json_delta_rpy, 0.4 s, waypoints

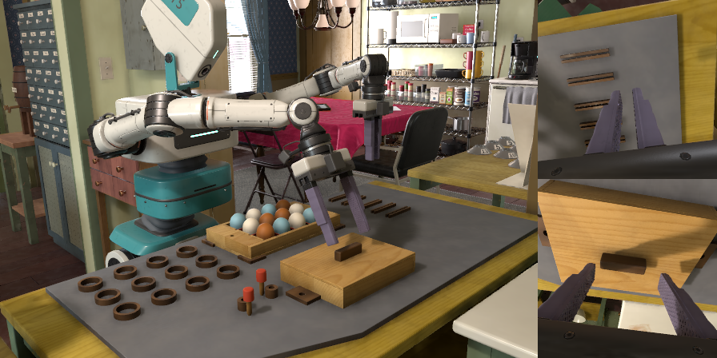R 721 -121 101, 46 -5 -89, 10 100 0, 87. L 471 360 138, 0 0 -100, 9 100 0, 16. Base. Camera 1308 -964 494, -66 70 -26, 73 68 -3

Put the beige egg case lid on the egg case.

{"right": {"position": {"x": 5.7, "y": -8.2, "z": 0.6}, "rotation": {"roll": -0.1, "pitch": -0.2, "yaw": 0.0}}, "left": {"position": {"x": -0.2, "y": 0.6, "z": -0.2}}}
